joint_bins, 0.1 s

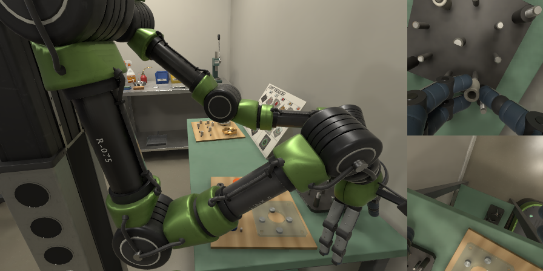R joints 14 1 127 23 -84 149, 515 -282 171, 17 -2 -98, -91 -38 -15, 126, tips 0 -75 146, 12 74 147, -12 74 147. L joints -26 45 45 -26 -62 -135, 711 -49 73, -4 -1 -100, 98 21 -4, 6, tips 0 12 145, 12 -12 147, -12 -11 146. Torso joints 691. Base. Camera 191 -540 515, 13 90 -41, 99 -16 -3

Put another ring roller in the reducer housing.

128 128 128 128 128 128 255 128 128 128 128 128 128 128 128 128 128 127 129 128 128 128 0 128 128 128 128 128 128 128 128 128 128 128 128 128
